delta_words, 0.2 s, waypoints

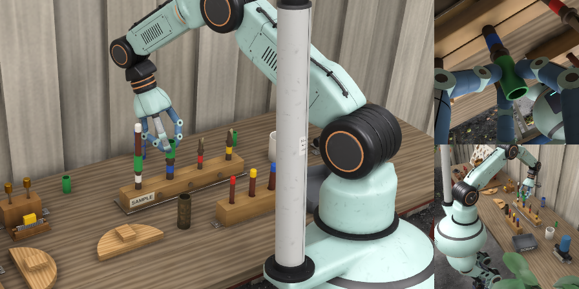R -71 909 1495, 39 89 -26, 84 -45 -30, 18, tips 0 -14 143, 17 8 145, -17 8 145. Base. Camera 1046, 3 51 86, 100 -5 0

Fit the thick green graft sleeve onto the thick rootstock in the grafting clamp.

R down 6 tipaway 0 close 15t500502499i483497492m516497493
